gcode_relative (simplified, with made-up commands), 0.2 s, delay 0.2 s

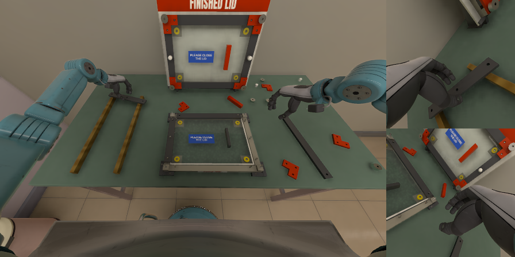R 493 -319 138, 1 0 -100, 95 31 1, 34, tips 15 22 125, 24 71 125, 6 71 125. L 691 353 50, 0 0 -100, -96 29 0, 38, tips 15 -20 124, 24 -74 125, 7 -73 125. Base. Head 0 55. Camera 160 0 501, 57 0 -82, 0 -100 0

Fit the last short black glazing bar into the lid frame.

T2 G91 G1 X1.0 Y0.5 Z-2.6 A0.0 B0.0 C0.0 S34.8
T2 M100 (thumb) 0.4 -2.8 0.0
T2 M100 (index) 0.0 1.6 0.0
T2 M100 (middle) 0.0 1.4 0.0
